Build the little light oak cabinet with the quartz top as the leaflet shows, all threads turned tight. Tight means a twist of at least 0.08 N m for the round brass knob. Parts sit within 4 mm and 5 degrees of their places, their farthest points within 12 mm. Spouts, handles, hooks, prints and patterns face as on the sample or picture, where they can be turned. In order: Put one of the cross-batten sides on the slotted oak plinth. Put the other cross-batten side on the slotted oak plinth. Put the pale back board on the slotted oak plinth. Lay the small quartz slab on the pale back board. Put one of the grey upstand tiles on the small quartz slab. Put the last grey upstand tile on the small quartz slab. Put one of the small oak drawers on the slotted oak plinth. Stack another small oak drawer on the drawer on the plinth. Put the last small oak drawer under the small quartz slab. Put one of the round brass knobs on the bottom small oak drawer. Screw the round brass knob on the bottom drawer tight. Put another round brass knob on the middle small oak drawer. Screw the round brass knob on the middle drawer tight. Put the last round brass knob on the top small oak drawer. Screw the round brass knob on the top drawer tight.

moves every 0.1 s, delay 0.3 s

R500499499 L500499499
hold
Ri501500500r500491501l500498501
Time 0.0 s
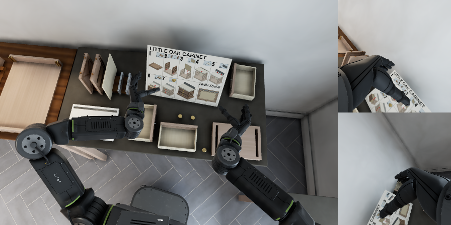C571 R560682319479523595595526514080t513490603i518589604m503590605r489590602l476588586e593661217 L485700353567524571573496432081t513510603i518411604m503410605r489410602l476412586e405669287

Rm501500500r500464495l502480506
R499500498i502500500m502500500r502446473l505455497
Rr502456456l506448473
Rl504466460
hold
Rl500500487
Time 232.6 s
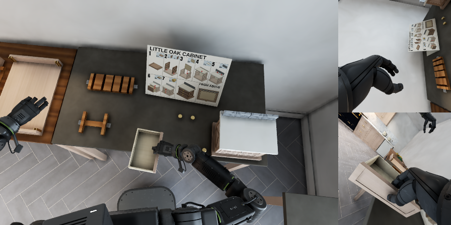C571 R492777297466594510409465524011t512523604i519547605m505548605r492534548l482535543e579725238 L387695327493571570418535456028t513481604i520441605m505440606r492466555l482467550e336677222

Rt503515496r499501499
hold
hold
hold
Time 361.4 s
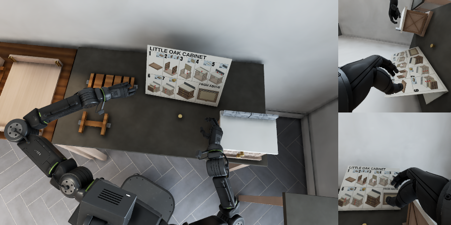C571 R545739321462563567552455572031t512517604i520561605m505561605r492533555l482533550e571771220 L460743365535571561407535512028t513481604i520441605m505440606r492466555l482467550e357725309

R480527518494491491500
R476534523492488489500
R475539525491486487500
R475540525491485487500
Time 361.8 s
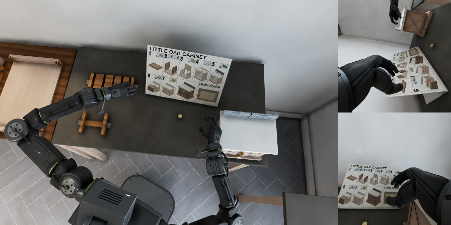C571 R543741322461565565550455575031t512517604i520561605m505561605r492533555l482533550e570771221 L460743365535571561407535512028t513481604i520441605m505440606r492466555l482467550e357725309

R477540523491485486500
R479539522490485486500
R481537521490485486500
R482535521490485486500
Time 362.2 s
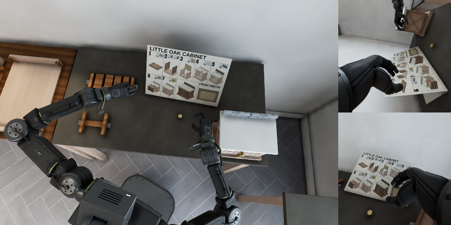C571 R535755331462577552531458585031t512517604i520561605m505561605r492533555l482533550e568771228 L460743365535571561407535512028t513481604i520441605m505440606r492466555l482467550e357725309

R484533520490486486500
R484530519490486486500
R486528518491486486500
R488526518491485486500
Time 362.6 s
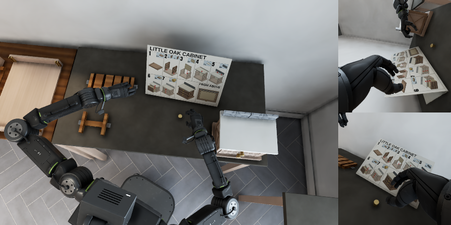C571 R528768338468588536509465593031t512517604i520561605m505561605r492533555l482533550e566769237 L460743365535571561407535512028t513481604i520441605m505440606r492466555l482467550e357725309

R490524517491485486500
R492522515490485487500
R494520513490486487500
R497517511491486487500
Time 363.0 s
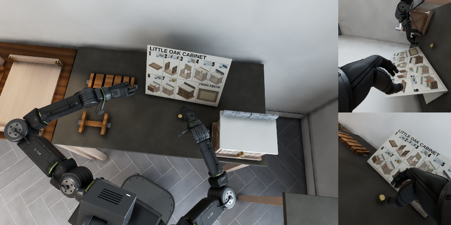C571 R523779345479596520487477596031t512517604i520561605m505561605r492533555l482533550e562766247 L460743365535571561407535512028t513481604i520441605m505440606r492466555l482467550e357725309

R499513507492488488500
R501509504494491491500
R501505501496495494500
hold
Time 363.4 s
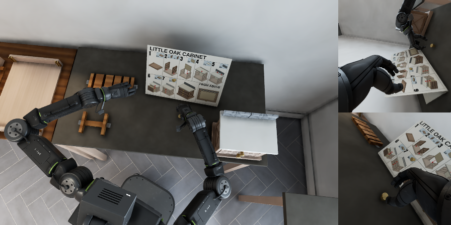C571 R521787350492599506468492594031t512517604i520561605m505561605r492533555l482533550e557761257 L460743365535571561407535512028t513481604i520441605m505440606r492466555l482467550e357725309

R500500499500499499500
hold
hold
R500508498
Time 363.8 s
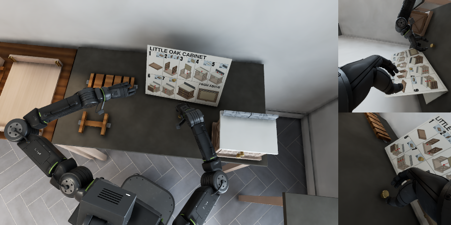C571 R521790351500600499459501591031t512517604i520561605m505561605r492533555l482533550e555759261 L460743365535571561407535512028t513481604i520441605m505440606r492466555l482467550e357725309

R500516498501500501500
R500523497
R501523498
R501516498
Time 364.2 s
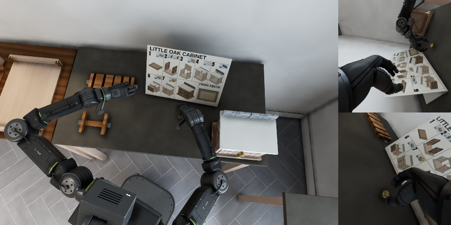C571 R521790351500600500459500591031t512517604i520561605m505561605r492533555l482533550e554759261 L460743365535571561407535512028t513481604i520441605m505440606r492466555l482467550e357725309

hold
hold
hold
hold
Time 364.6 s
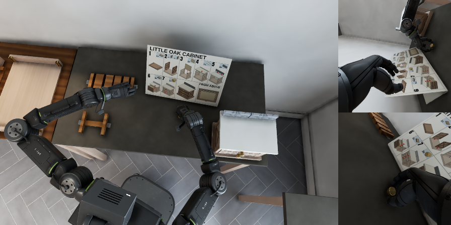C571 R521798351500600500459499591031t512517604i520561605m505561605r492533555l482533550e554763259 L460743365535571561407535512028t513481604i520441605m505440606r492466555l482467550e357725309

hold
R500499499t500504500i500495500m500495500
hold
Rt500504500i500495500m500495500
Rt500504500i500495500m500495500
Ri500495500m500495500
Rt500503500i500495500m500495500
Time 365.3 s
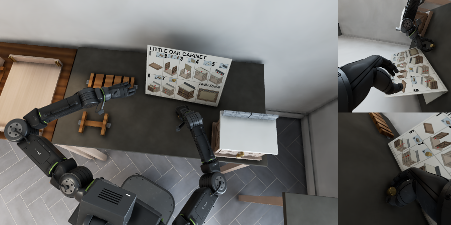C571 R521798351500600500459499591025t513520604i520558605m505558605r492533555l482533550e553763259 L460743365535571561407535512028t513481604i520441605m505440606r492466555l482467550e357725309

Rt500499500i500495500m500499500
Ri500494500
Rt500505499i500498499m500497499
Rt501512497i499497498m500495498r500500498l500500498
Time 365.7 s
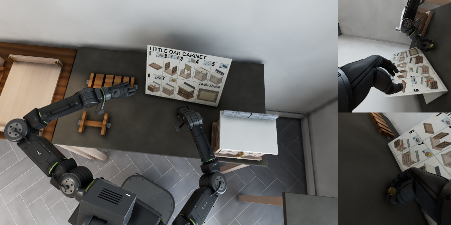C571 R521798351500600500459499591017t513523604i520553606m505553606r492533555l482533550e553763259 L460743365535571561407535512028t513481604i520441605m505440606r492466555l482467550e357725309

Rt501511498i499499499l501500498
Ri499498499r500500497
R500493498t501509498i499496499m499495498l501501498
R500481497r500500498l501500498
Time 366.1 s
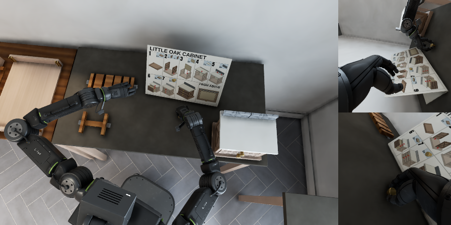C571 R521798351500600500459499591016t512523604i520551605m505552605r492533555l482533550e553763259 L460743365535571561407535512028t513481604i520441605m505440606r492466555l482467550e357725309

R498469489503499498500r500500498l500500498
R494460475508497496500t501510498r500500498l500500498
R491461462514495493500t501510497r500500498l500500498e529497471
R492465455518493492500t501511497i499495498m500494497r500500498
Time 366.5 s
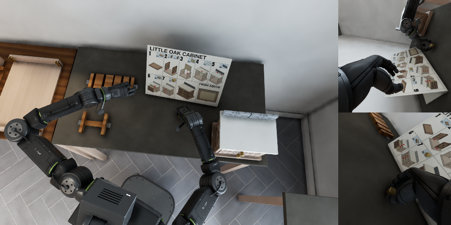C571 R521797351500600500459500591015t513524604i520551605m505552605r492533553l483533547e554762259 L460743365535571561407535512028t513481604i520441605m505440606r492466555l482467550e357725309

R496474454519493491500t500512496i499494498m500493497r500500498l500501498
R501482456519492491500r500501498
R507489459519492491500
R512495461520492491500l500501499
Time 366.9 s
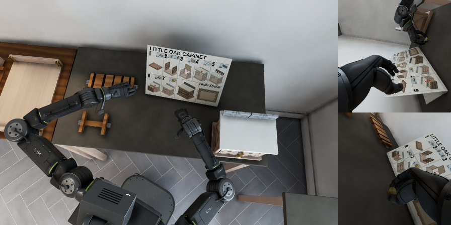C571 R519785343505599511456492589015t513524604i520551605m505552605r492533550l482533545e562761251 L460743365535571561407535512028t513481604i520441605m505440606r492466555l482467550e357725309

R517498462520492491500
R520501461520492490500r499501499
R524502460520492490500
R528503459520492490500
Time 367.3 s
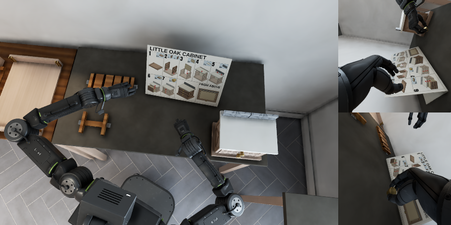C571 R520779329514593535446478581014t513524604i520551605m505552605r492534548l482534543e571763235 L460743365535571561407535512028t513481604i520441605m505440606r492466555l482467550e357725309

R532502458520492490500
R535502456519492490500
R536500457518493491500
R535498461517494492500r500501499
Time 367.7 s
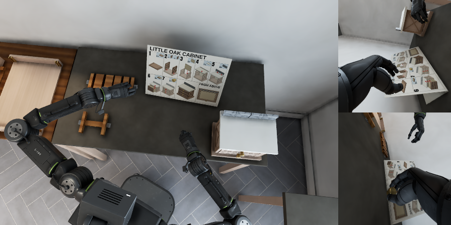C571 R528778317520579557436466569014t513524604i520551605m505552605r491535547l482535543e576762212 L460743365535571561407535512028t513481604i520441605m505440606r492466555l482467550e357725309

R532497465516494493500
R532496468515494493500
R533494469514494493500
R537493470514494492500e484493464
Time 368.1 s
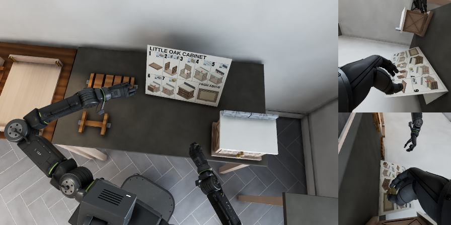C571 R540778303522562576426460554014t513524604i520551605m505552605r491535547l482535543e578753188 L460743365535571561407535512028t513481604i520441605m505440606r492466555l482467550e357725309

R544489470516494492500
R553486471518494491500
R560482475519494491500
R564480482519495491500
